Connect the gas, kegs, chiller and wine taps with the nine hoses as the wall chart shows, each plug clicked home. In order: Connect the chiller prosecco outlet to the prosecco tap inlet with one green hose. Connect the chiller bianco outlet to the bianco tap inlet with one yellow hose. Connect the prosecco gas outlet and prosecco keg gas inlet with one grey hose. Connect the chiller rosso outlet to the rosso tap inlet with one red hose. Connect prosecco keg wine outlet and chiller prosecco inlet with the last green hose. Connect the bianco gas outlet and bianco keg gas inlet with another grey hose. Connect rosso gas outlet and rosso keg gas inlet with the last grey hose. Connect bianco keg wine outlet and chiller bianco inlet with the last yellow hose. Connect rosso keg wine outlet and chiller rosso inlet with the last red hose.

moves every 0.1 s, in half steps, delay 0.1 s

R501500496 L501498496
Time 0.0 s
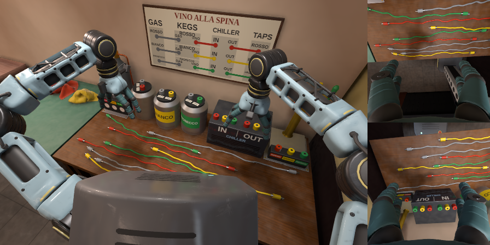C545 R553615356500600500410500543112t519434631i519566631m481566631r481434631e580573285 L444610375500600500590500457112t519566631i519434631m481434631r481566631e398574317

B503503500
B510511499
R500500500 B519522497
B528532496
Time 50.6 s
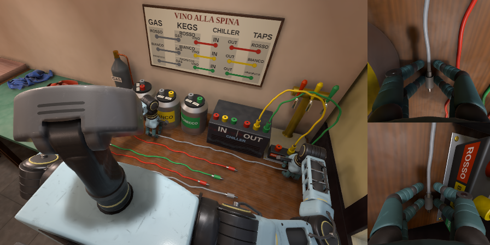C545 R624700367508596527526472592016t518484631i519516631m481516631r481484631e586643283 L459701426500600500464500407013t519514631i519485631m481486631r481517632e409643368

R495498493483500504500t500510496i500484493m500484493r500516493 L498504500t500496498i500506498m500508497r500492497
R495498491473500508500t500517492i500474487m500474487r500526487 L498504500t500489494i500518491m500521490r500479490
R495496491464500511500i500476487m500474486r500526486 Lt500480490i500529483m500533481r500466482
R495496491464500511500t500509496i500485493m500478490r500522490 Lt500485493i500522488m500527486r500473487
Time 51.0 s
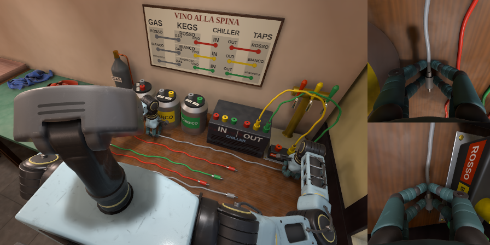C545 R624700366504599514527486595000t518491628i519506627m481513629r481489629e585642291 L459701426500600500465500406004t519510630i519490630m481488631r481515631e409643368

R495496491471500508500t500505499i500492497m500485494r500515494 Lt500482490i500527484m500532481r500468482
R495496493481500505500t500501500i500498499m500491497r500508497
Rt500500501i500500501m500493498r500506498 Lt500482491m500531482r500469483
Rt500501500i500498500m500491498r500508498 Li500526485
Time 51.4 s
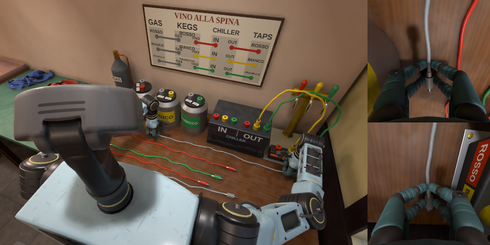C545 R623700364500600501527500596000t518491629i519507628m481514630r481488630e583640299 L459701426500600500465500406004t519510630i519490630m481488631r481514631e409643368

hold
Ri500498499m500492498r500508498
Rm500491497r500508497 Lt500483491
R498498500t500500501i500499499m500493497r500507497 Lm500530483r500470484
R498494500t500495501i500505501m500498499r500501499
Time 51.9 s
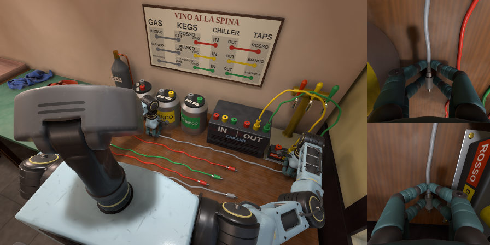C545 R623700364499600500528500596000t518491629i519506629m481514631r481488631e583640299 L459701426500600500465500406004t519510630i519490630m481488631r481514631e409643368

R498492500t500490502i500512502m500505500r500494500
Rt500489501i500514502m500507500r500492500
R496498497500498498500m500507500r500492500
R496510497500494498500i500506501m500504500r500495500
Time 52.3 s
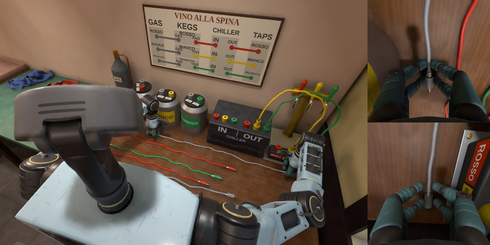C545 R623699365500600500527500596022t518481631i519518630m481519631r481481631e583640299 L459701426500600500465500406004t519510630i519490630m481488631r481514631e409643368

R497514495500492498500r500498500
hold
R496502497500496500500
hold
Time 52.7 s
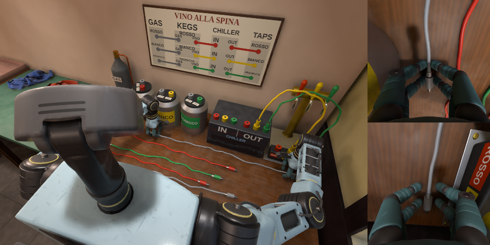C545 R623701364500600500524500597025t518479631i519521631m481521631r481479631e583641298 L459701426500600500465500406004t519510630i519490630m481488631r481514631e409643368

hold
hold
R498498500500504500500t500506500i500493500m500494500r500507500 L496502497498494500500
R496498499500508500500t500502499i500496499m500497499r500503499 L496502497498492500500
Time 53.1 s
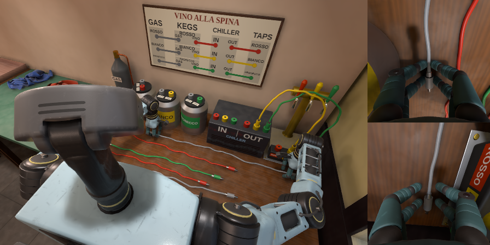C545 R623701364500600500524500597024t518480631i519520631m481520631r481480631e583641299 L459701426500600500465500406004t519510630i519490630m481488631r481514631e409643368

R496498499500508500500t500510497i500484495m500485495r500515495 L496502497498492500500
R496498499t500504500i500495500m500496500r500504500
Rt500502501m500501501r500500501
Rt500500502i500500502m500504501r500497501 L496502497500498500500
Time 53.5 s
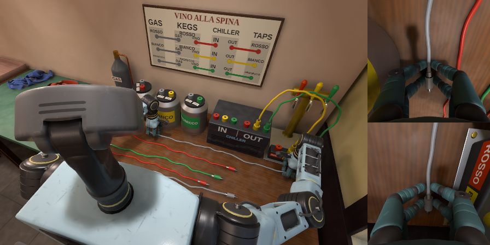C545 R623701364500600500527500596009t518487630i519512630m481515630r481484631e583641299 L459701426500600499468500405004t519510630i519490630m481488631r481514631e409643368

R498494500t500503501m500503501 L496498497
R498486498t500508497i500487495m500486495r500514495 L496490497
R495468493t500517491i500474485m500471486r500529486 L493470493
R494448487t500500501i500500501m500501501r500499501 L492450485
